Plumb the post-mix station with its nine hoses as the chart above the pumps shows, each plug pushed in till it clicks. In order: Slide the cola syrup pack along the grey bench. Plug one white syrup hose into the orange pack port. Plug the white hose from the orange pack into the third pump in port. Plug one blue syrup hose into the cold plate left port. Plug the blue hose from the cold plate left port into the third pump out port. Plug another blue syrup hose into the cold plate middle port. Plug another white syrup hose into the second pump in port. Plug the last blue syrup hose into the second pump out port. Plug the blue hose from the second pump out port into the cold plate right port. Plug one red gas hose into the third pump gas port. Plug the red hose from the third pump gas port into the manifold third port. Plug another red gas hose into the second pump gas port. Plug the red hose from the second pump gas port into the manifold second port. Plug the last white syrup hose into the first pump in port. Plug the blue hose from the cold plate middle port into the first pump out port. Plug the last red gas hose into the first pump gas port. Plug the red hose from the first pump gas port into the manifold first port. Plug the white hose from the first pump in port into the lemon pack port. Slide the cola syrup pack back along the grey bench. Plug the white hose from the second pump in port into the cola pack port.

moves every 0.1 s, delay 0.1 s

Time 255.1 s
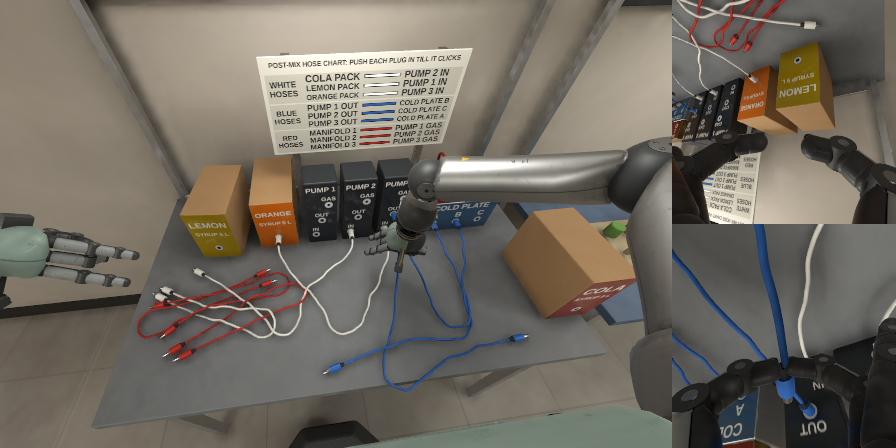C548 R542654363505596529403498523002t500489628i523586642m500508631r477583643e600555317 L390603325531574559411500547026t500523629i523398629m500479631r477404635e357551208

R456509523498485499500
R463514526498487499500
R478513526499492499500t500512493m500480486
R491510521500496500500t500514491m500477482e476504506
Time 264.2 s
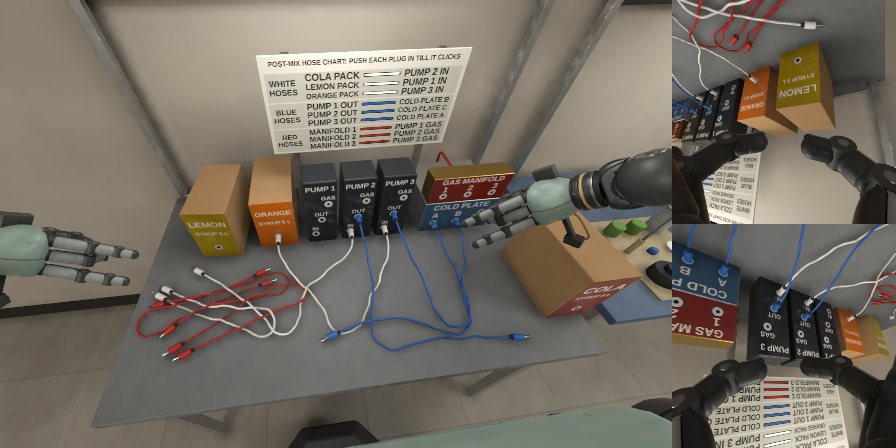C548 R583602350455574549426500433026t500477629i523601631m500520630r477598633e645556247 L390602325531574559411500547026t500523629i523398629m500479631r477404635e356551209

B502490495
B504480489
L504498500500500501500 B505470483
B506461478
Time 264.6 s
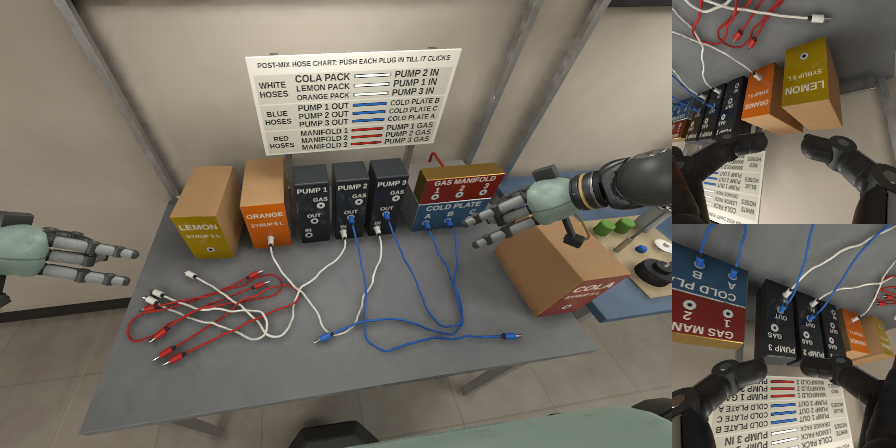C548 R584601351455575550426500433026t500477629i523601631m500520630r477598633e646556248 L391603326532574559411501547026t500523629i523398629m500479631r477404635e357551208

B507452474
B508445470
B509439466
B509435464
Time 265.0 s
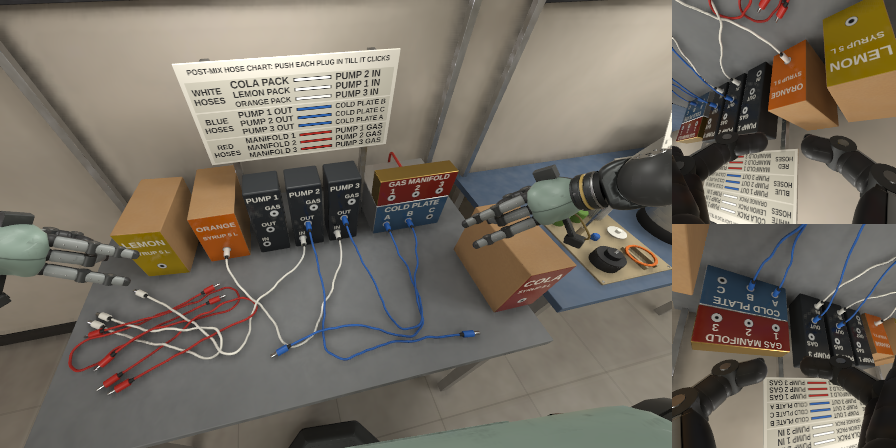C548 R584602350455574549426500433026t500477629i523601631m500520630r477598633e642556248 L390602325531574559412500547026t500523629i523398629m500479631r477404635e354551206

R502500499 B509434463
B510432462
B510434463
B509437465
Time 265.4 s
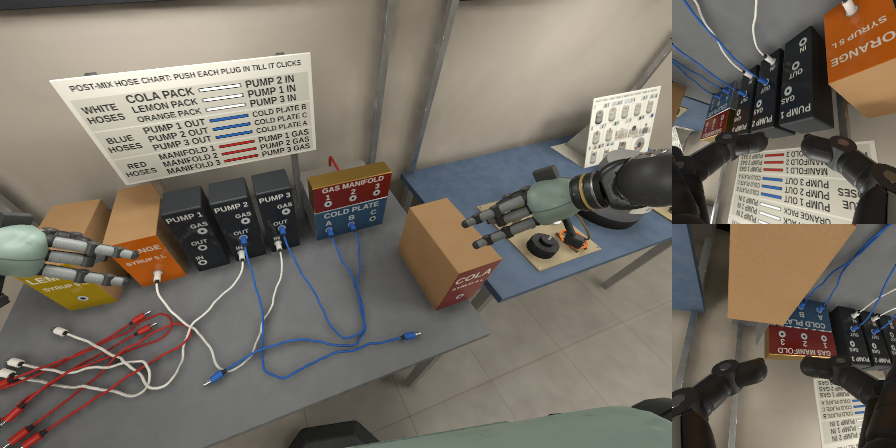C548 R583602350455574549426500433026t500477629i523601631m500520630r477598633e641556248 L390602325531574559412500547026t500523629i523398629m500479631r477404635e353551205

B508441467
B508447471
B507455475
B506464480
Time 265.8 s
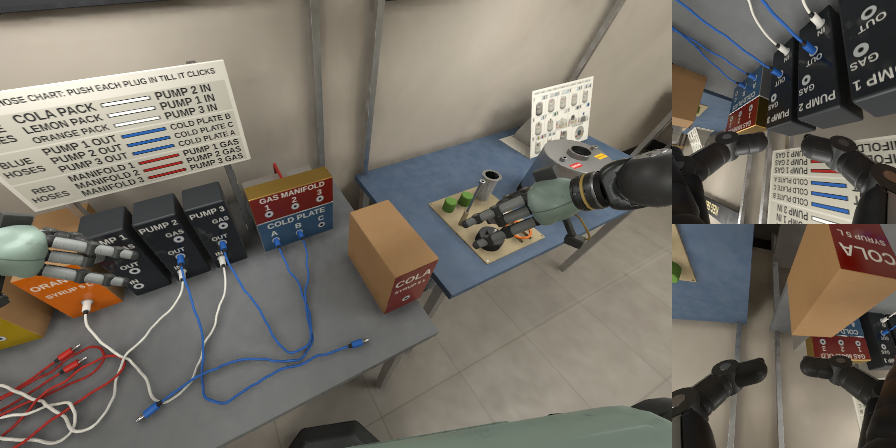C548 R583602350455574549426500433026t500477629i523601631m500520630r477598633e642556247 L389602325531575559411500547026t500523629i523398629m500479631r477404635e353551206

B504473485
B503484491
hold
hold
